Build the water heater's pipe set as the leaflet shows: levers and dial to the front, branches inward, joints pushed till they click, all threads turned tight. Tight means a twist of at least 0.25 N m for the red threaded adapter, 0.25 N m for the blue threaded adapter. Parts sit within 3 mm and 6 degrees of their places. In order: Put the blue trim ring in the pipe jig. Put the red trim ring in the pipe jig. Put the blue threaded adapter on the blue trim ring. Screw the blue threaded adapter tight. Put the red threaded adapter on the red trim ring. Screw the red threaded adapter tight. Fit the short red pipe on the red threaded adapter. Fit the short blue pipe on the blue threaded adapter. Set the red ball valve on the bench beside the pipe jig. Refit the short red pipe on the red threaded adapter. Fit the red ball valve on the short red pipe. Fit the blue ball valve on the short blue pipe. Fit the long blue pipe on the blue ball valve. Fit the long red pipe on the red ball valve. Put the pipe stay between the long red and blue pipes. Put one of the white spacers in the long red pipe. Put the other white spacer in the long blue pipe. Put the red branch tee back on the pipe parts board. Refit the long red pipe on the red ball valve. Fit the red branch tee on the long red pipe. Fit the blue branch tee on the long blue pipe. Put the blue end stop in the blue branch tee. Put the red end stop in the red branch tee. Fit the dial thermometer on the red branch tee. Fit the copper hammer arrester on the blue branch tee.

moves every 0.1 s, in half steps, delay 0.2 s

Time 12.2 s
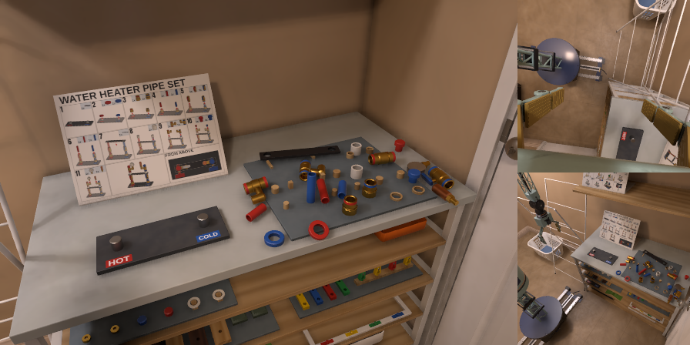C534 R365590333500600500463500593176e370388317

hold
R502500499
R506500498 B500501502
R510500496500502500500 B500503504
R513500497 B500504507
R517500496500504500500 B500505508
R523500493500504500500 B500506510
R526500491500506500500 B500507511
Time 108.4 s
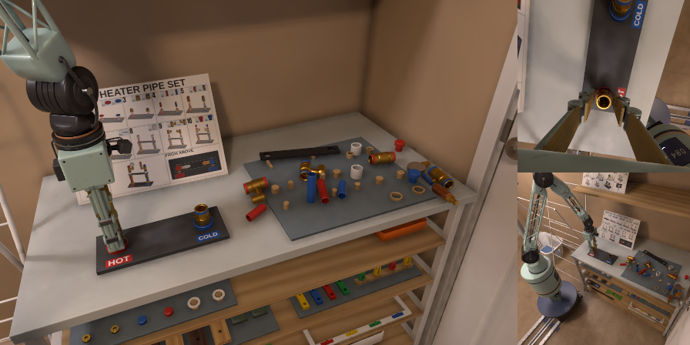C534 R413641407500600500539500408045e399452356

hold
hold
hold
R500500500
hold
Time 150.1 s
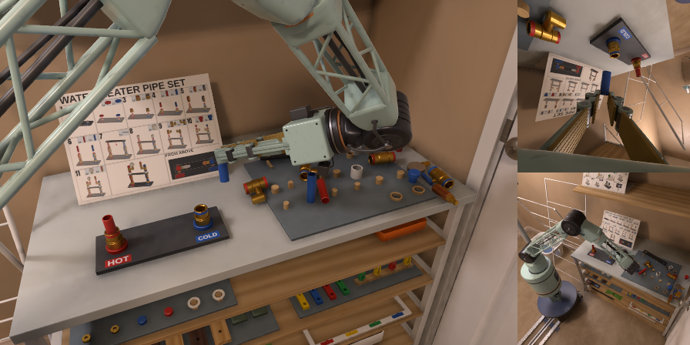C534 R475607427411529535460486410020e485496351

R466544482510498499500
R482534492
R495522497
hold
hold
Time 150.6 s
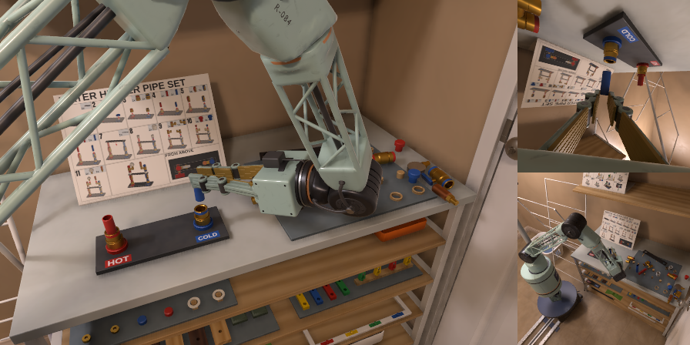C534 R465617422411520542457500409020e488500352

hold
R502510499
R500518497
R502520499
R500516500
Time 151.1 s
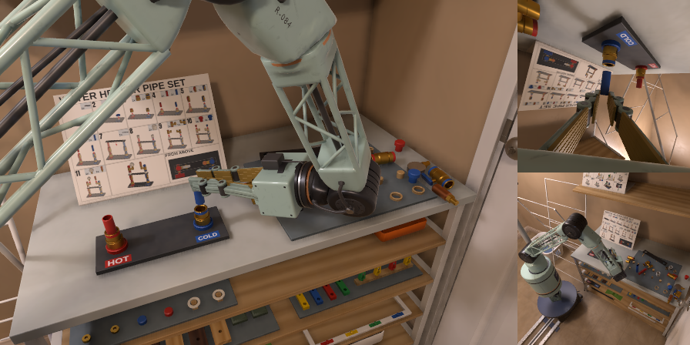C534 R465619422411521541458500409020e489501352

R500512500
R499510498
R500508500
R500508500
hold
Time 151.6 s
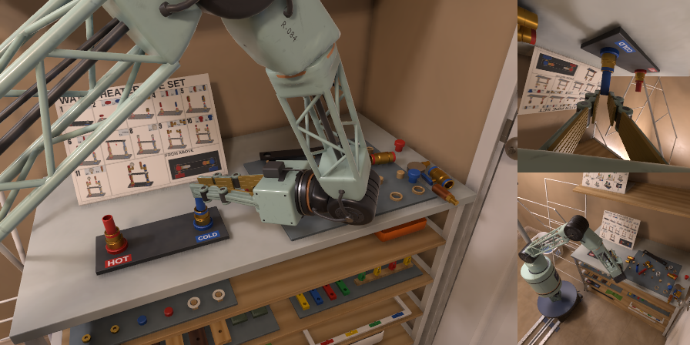C534 R465623422411521541458500409020e490504353

hold
hold
R500508500
R500514500
R500516500
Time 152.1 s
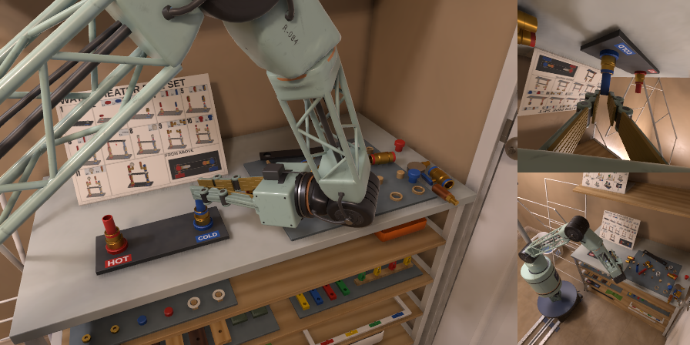C534 R465623422411521541458500409020e491504353

R500514500
R500514500500500497500
R498514501499500496500
R498514501498500494500
R498516501496500493500
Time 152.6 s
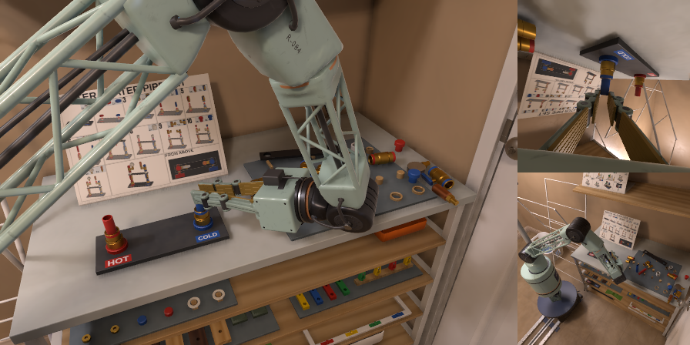C534 R465627422411521541458500409020e492507354

R498516501
hold
hold
R500508500499500498500
R503502500501500502500
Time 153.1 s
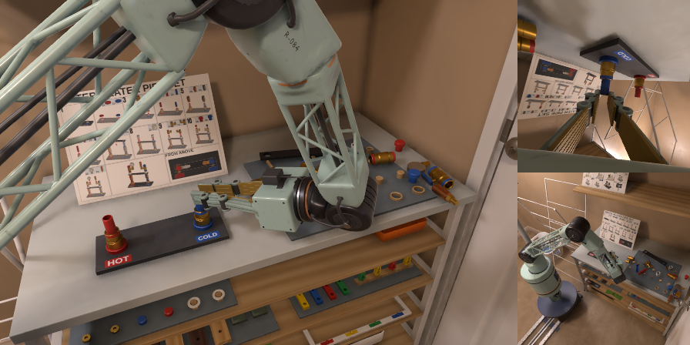C534 R465627422412522541458500409020e491506354

R503498500
R503496500501500502500
hold
hold
R502496499501500502513
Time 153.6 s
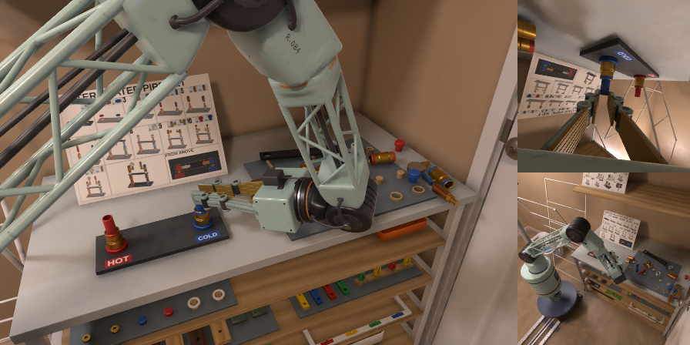C534 R465627422411521541458500409020e492507354

hold
hold
hold
R503500500
R516496494
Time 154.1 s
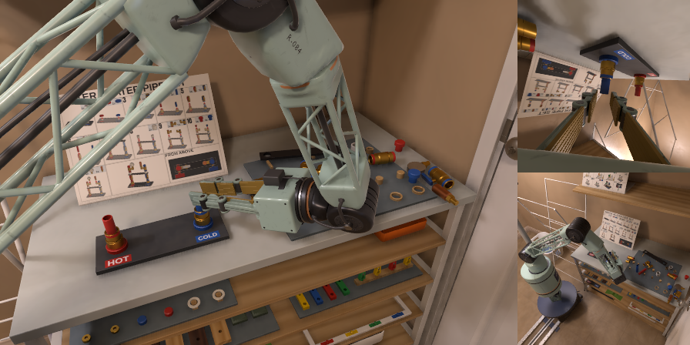C534 R465626422411520541458500409033e492507354

R534492487
R552486487500502500500
R566484496497504500540
R584480512496512498540
R599478526495518497540
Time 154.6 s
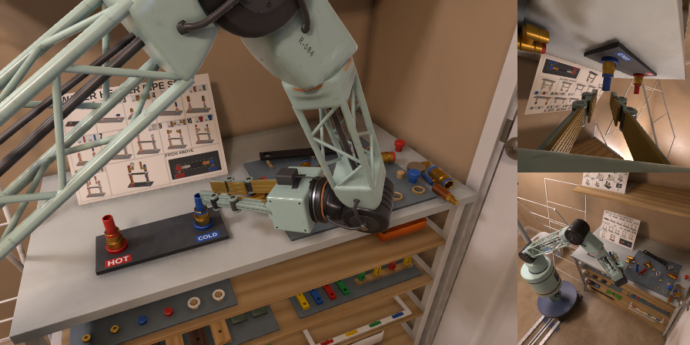C534 R475624420412521542457500410033e495507349

R607476532495524494540
R606482538495528494540
R606486540495530494527
R607492545492530494500
R607494548492530494500
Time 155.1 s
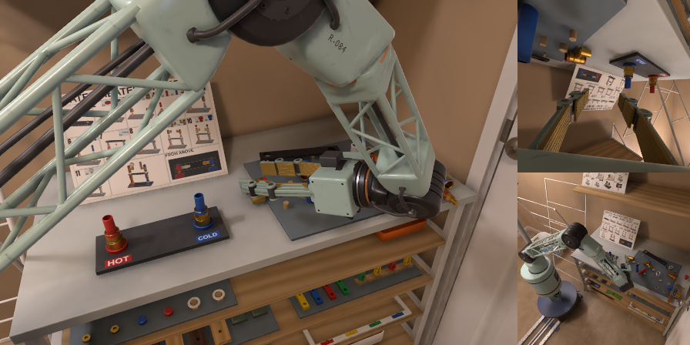C534 R502619428422528556441497419088e499508342

R607498550493532492500
R608502549495532491500
R606504549495532491500
R607510550493532492500
R605514552493534492500
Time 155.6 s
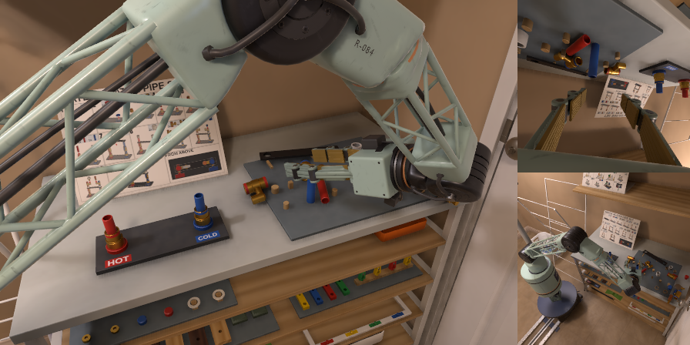C534 R533619441439537570423495436087e503511340

R604518553495534491500
R601518556495534491500
R602526557492532491500
R599530557492532491500
R598532558494534490500
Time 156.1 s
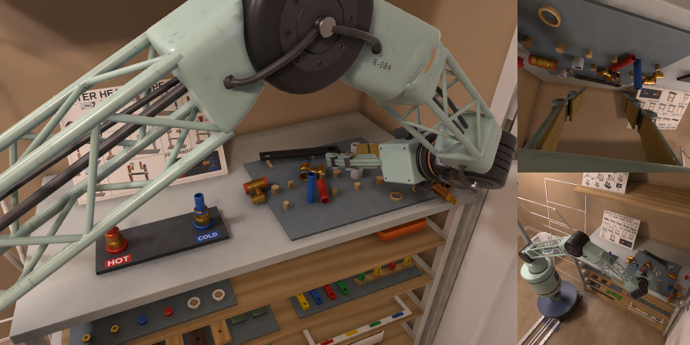C534 R560624455459546579410495456087e507520342

R596536560494534490500
R590542562494532490500
R585546562496530490500
R567544559498524491500
R549538550500518494500
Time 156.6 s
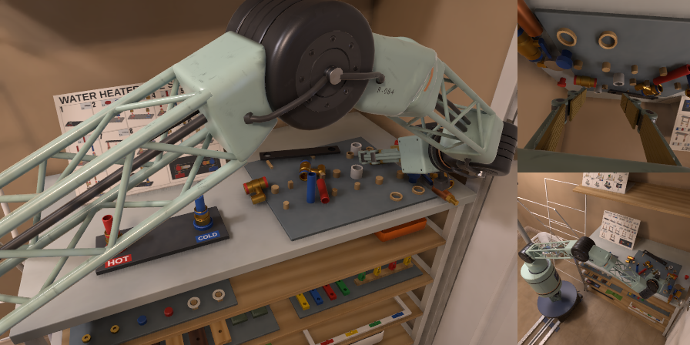C534 R581633468477552582403497475087e510533348

R528530542
R512520529502508496500
R502510517
hold
hold
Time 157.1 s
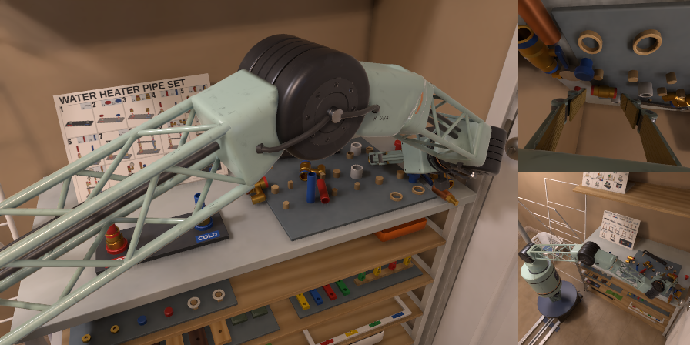C534 R588640477484553583402499481087e511542354

hold
R498506513
R494514524502500499500
R493520532
R494520529503502500500
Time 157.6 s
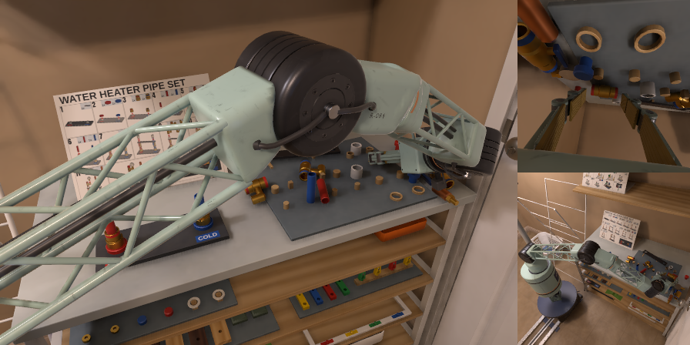C534 R587642481485553584402500482087e510543355

R497518524
R499514520
R499508517
R498508513
R498506507
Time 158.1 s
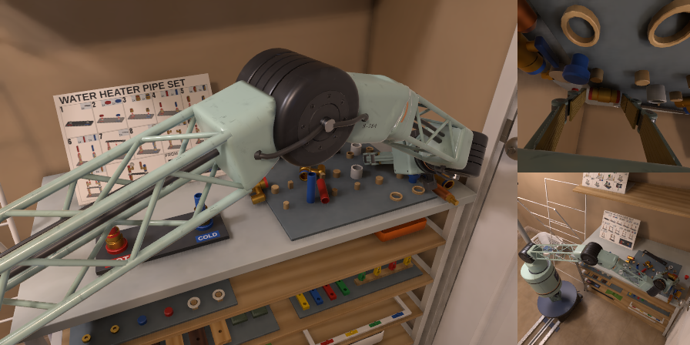C534 R586645486485552584402500483087e510548359

hold
hold
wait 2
R500500500500500500472
hold
hold
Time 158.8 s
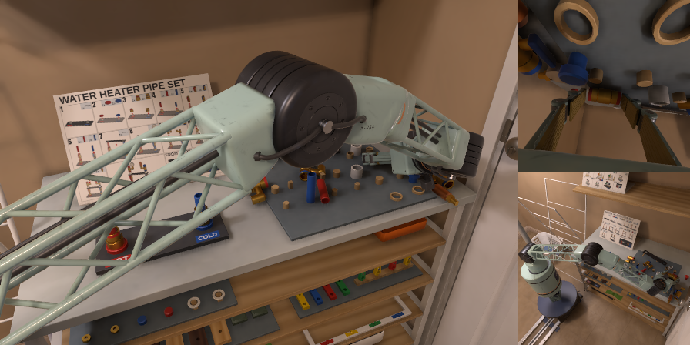C534 R586646487486552584401500483087e510549359

hold
hold
hold
hold
hold
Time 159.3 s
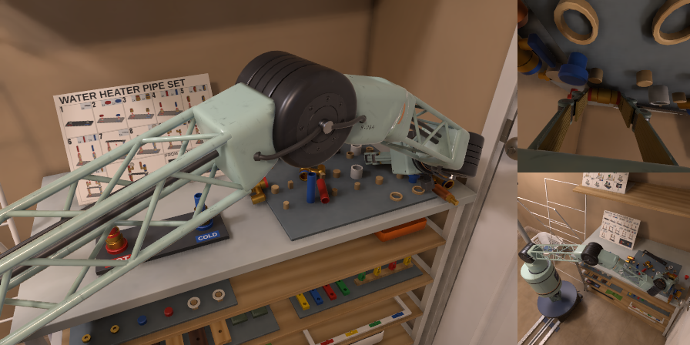C534 R586646487486552584401500483071e510549359

R500482500
R497462500
R485438489500496500500
R470428478499490498500
R450426464500482500500
R434432454498476501500
R423442445498470501500
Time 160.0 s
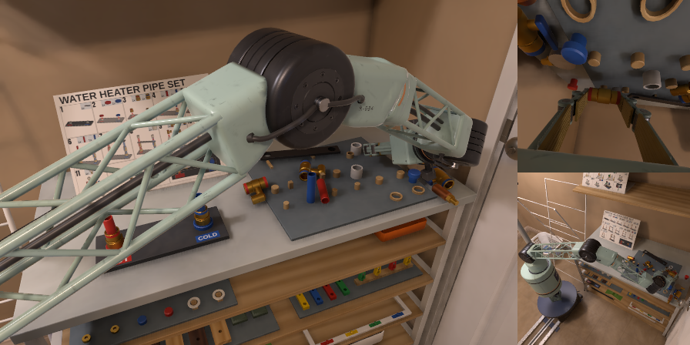C534 R582634484484551584402502480071e506535356

R416450440497468503500
R414460437498466504500
R411466437498466504500
R413474435498466504500
R411476437498466504500
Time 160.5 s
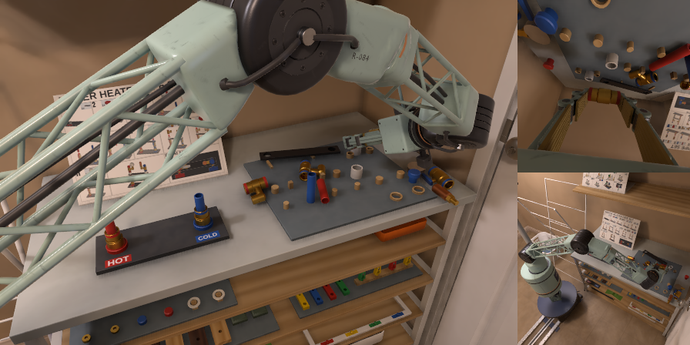C534 R561621469466552578409502459071e502518350

R410484435498464504500
R407488435498464501500
R407494435497466503500
R407496435497466503500
R408504434497466503500
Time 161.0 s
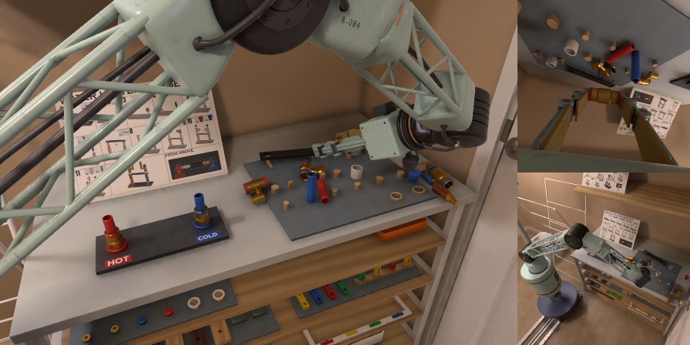C534 R537617453447552567423502437071e497507346

R408512434498466504500
R410520435498466504500
R413528435497466503500
R415540438497466503500
R421552442497468503500
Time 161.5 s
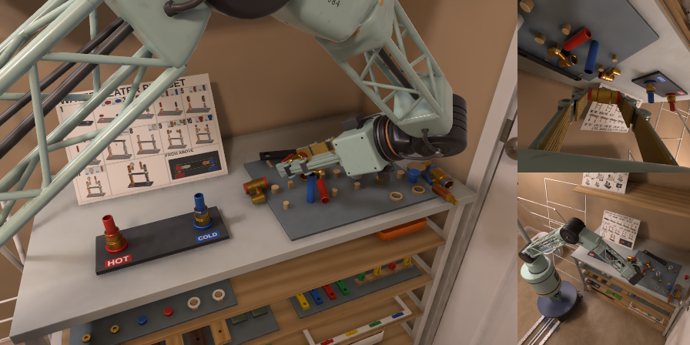C534 R514619436431552551441502419071e493501345

R433568450498470501500
R446578459498472501500
R464578473497480500500
R478570484497488500500
R492552491497494500500
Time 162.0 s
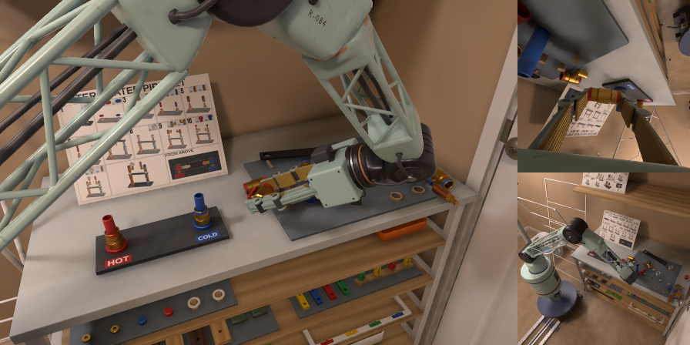C534 R496635423421551533462501408071e495508351

R499534496
R500516500
R500504500
hold
hold
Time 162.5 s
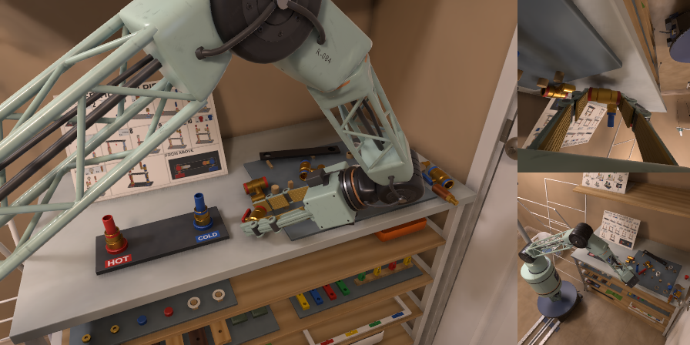C534 R494646422419551529466500406071e497514354

R500504500
R500510500
R500512500
R502510499
R502506499
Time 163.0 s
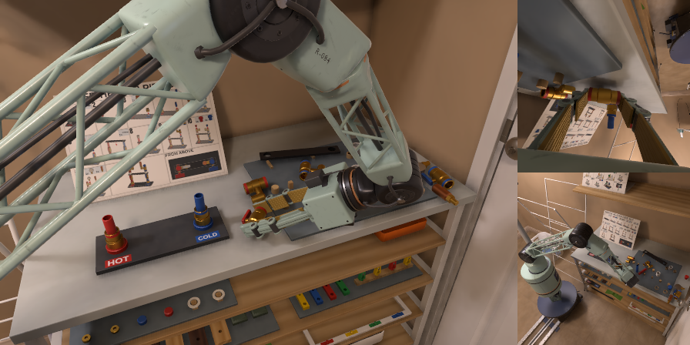C534 R494647422420552529466500406071e497515354

R500504500
hold
hold
hold
R500500500500500500512
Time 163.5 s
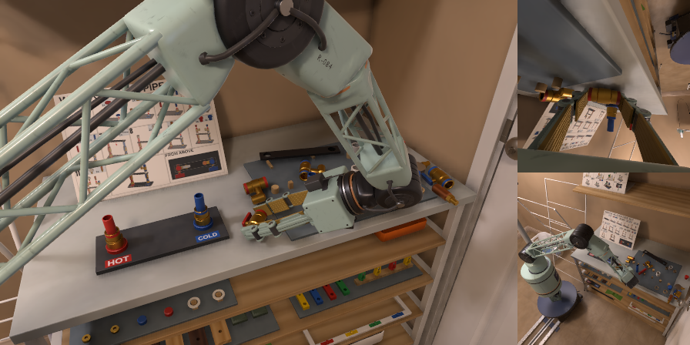C534 R494648422420552529466500406071e497516354

hold
hold
hold
R507496496
R520486493
R531478489497502497500
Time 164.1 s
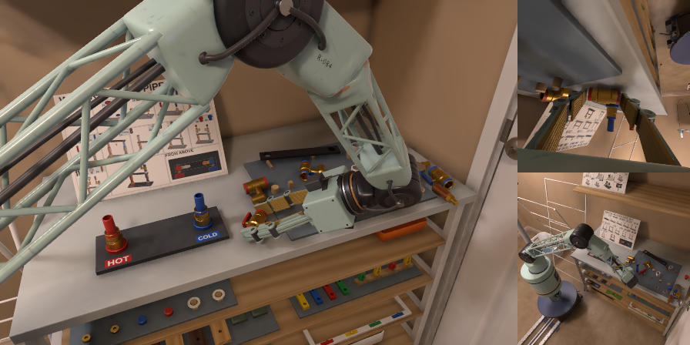C534 R494648422420552529466500406084e498516354

R530476492490508495500
R523474496480514489500
R518472500469520482500
R511468501462526477500
R510470505457530474500
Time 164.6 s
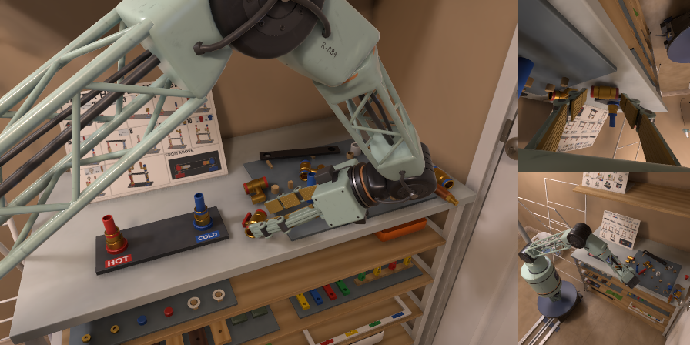C534 R501642420426561529456490411084e494507350

R507468508452532472500
R505468512451530471500
R500468513454530471486
R499470514454528471500
R496472517455528473500
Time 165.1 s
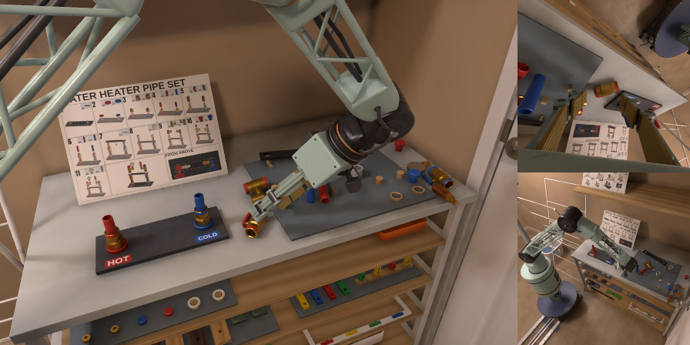C534 R503634422449584518429471436084e475487352

R494474521455528473500
R491476521457528474500
R488482523455528475500
R487488525454528474500
R484494527451528474500
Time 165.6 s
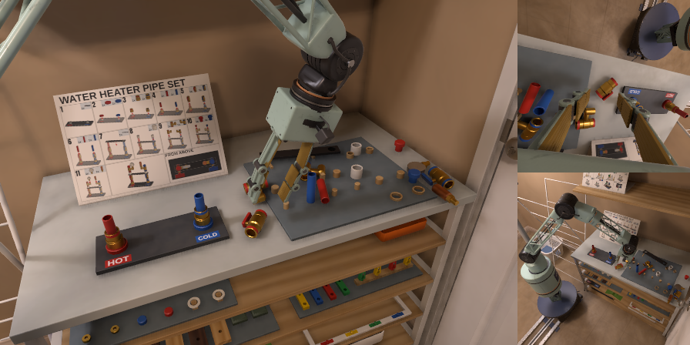C534 R502628426469595496411469466070e460481362

R481502527451530474500
R480512525451530474500
R479518521451530474500
R480524520451530474500
R482528516452530475500
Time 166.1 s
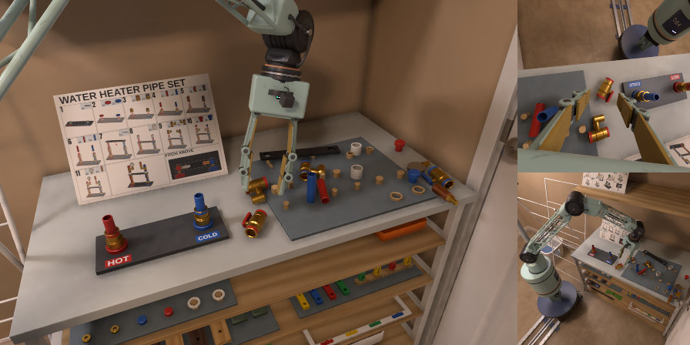C534 R497627433484592463401484504070e451494382

R484528512453528477500
R485530505459524480500
R487530500466520485500
R490528495475514490500
R492526491485506495500
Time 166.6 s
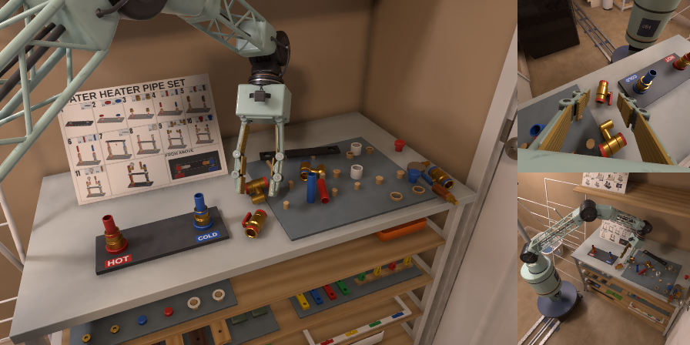C534 R493634436488575435405511531070e451518401

R494518490493502498500
hold
hold
hold
R499510490500500503500
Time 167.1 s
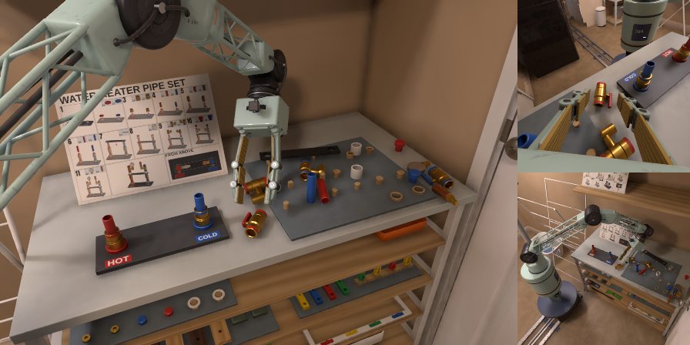C534 R492638434487570429408518534070e451524403

R499520480
R496526474500500503500
R495524476
R497520479501500502500
R498516483
R497512487
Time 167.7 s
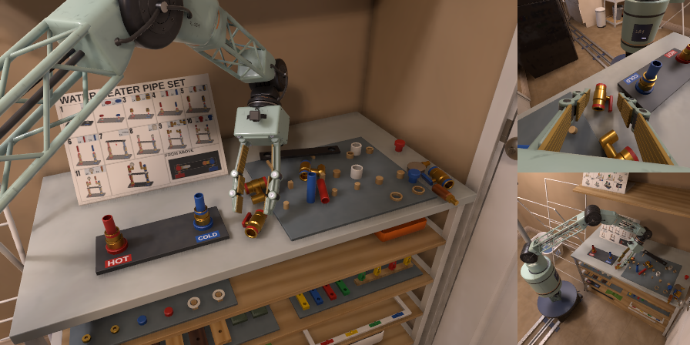C534 R491643429486569429407516534070e452523402

R496510490
hold
hold
hold
R500500500500500500472
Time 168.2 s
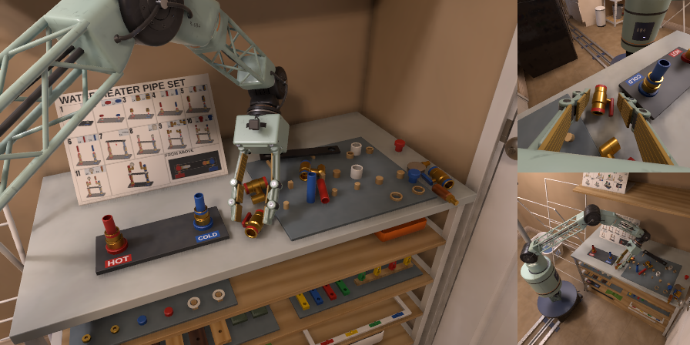C534 R491646426486569429407515534070e453522401

hold
hold
hold
hold
hold
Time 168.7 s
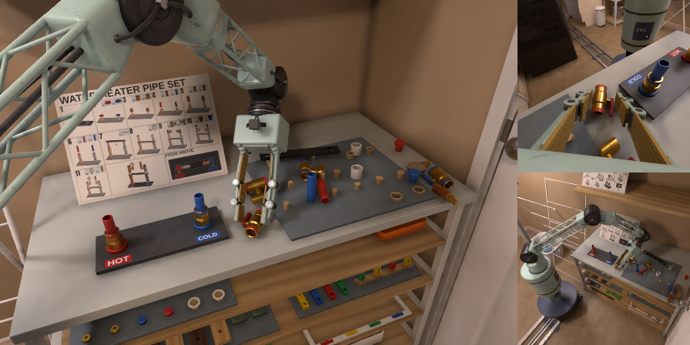C534 R491646426486569429407515534054e453522401

hold
hold
R500482500
R500462500501498504500
R494438500506490516500
R490428498511484528500
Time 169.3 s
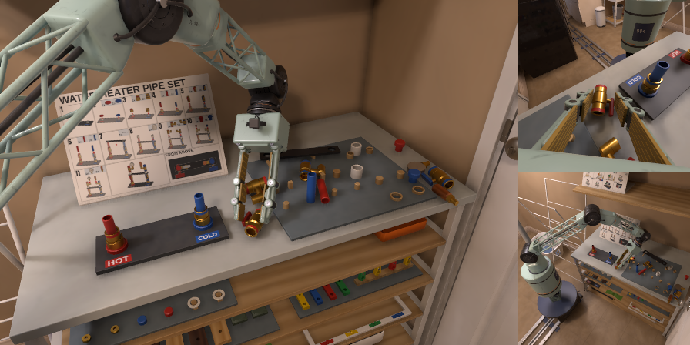C534 R491642426485569430407514533054e452520400

R483428496513476539500
R479434494516472547500
R472440492516468549500
R468442491519466550500
R460448490521466548500
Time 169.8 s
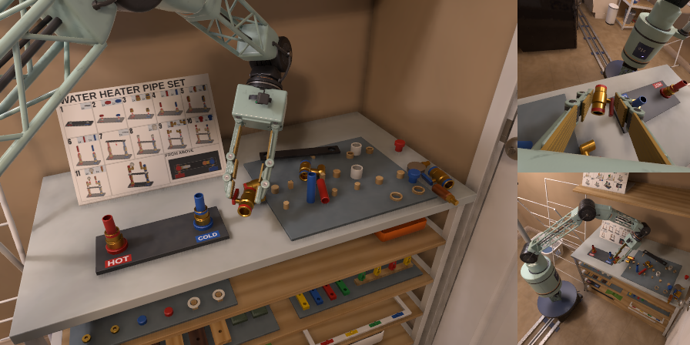C534 R486625425477572435403478510054e451506393

R455450488521466548500
R450456488523466549500
R446460486525466547500
R442464484526466546500
R440468486529466546500
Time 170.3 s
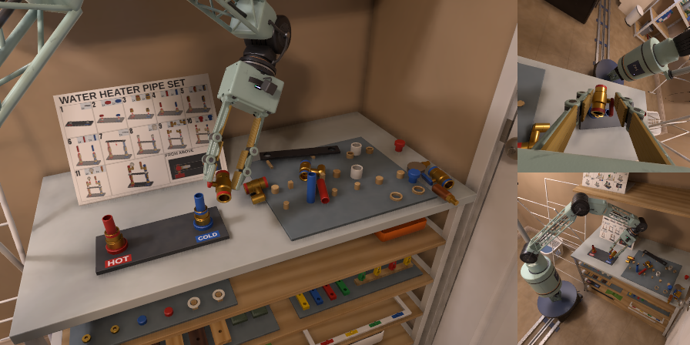C534 R474613422466574441424442471054e447493384

R439472484531466545500
R439474484532468543500
R436478484532468543500
R435482482534466542500
R432488482535466541500
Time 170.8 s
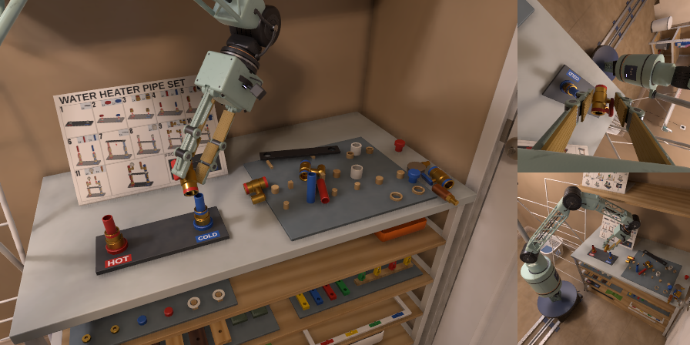C534 R458606417455574450464433434054e442481376

R432490482538466538500
R433494484540468537500
R432496482540468537500
R432500482540468534500
R432504482542468533500
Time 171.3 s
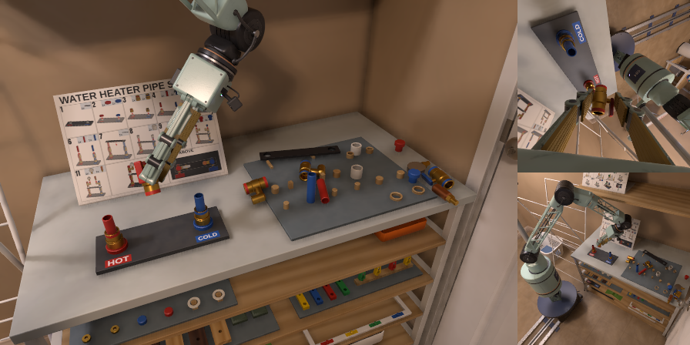C534 R440604413445573459509457410054e436471368

R435510482542470530500
R439514484538472525500
R444524485530478519500
R453530488519484513500
R471532494511492506500
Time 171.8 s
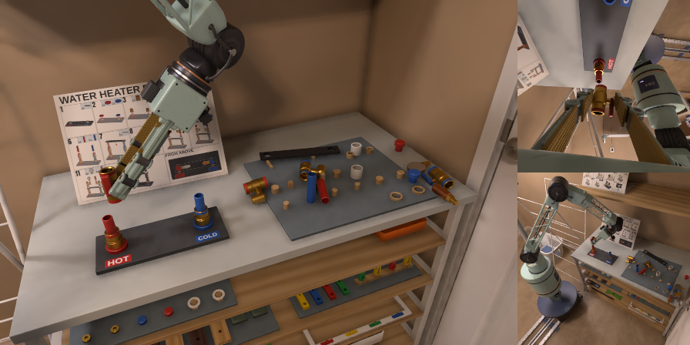C534 R422609408437571468542496409054e432466363

R489526496504496502500
R499514498
hold
R500500500
hold
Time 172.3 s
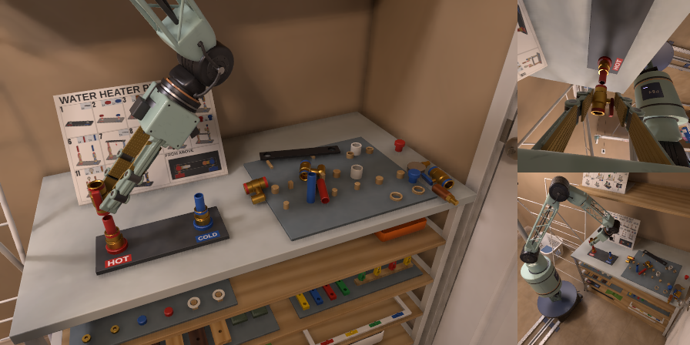C534 R419614407437571469544500410054e431467365

R500502500
R500508500500500503500
R500518500
R502520499
R500514500498500501500
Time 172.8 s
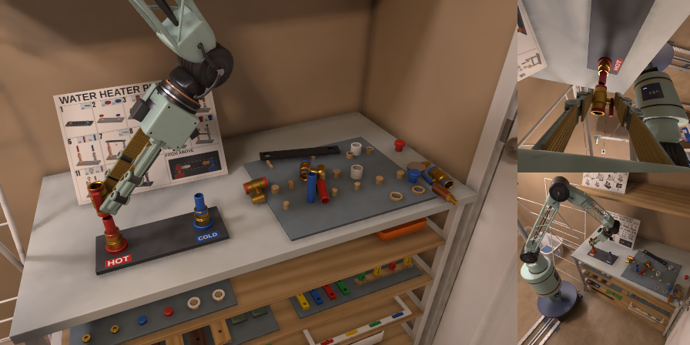C534 R419616407436570469544500410054e432468366

R500508500
R500506500
R500508500
R500506500
R500504500
